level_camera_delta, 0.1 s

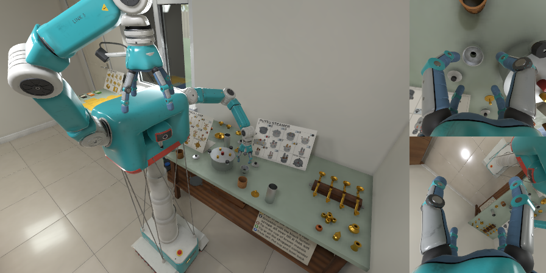R -138 183 455, 0 100 0, 62 0 79, 126, tips 0 -73 123, 72 0 123, 0 72 123, -72 0 123. L 271 844 1009, 0 100 0, -86 0 -51, 84, tips 0 49 123, 48 0 123, 0 -48 123, -48 0 123. Base. Camera 970, 0 55 84, 100 0 0

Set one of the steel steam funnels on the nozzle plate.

R500500500t500500500i500500500m500500500r500500500 L510526495500500499501t500500500i500500500m500500500r500500500
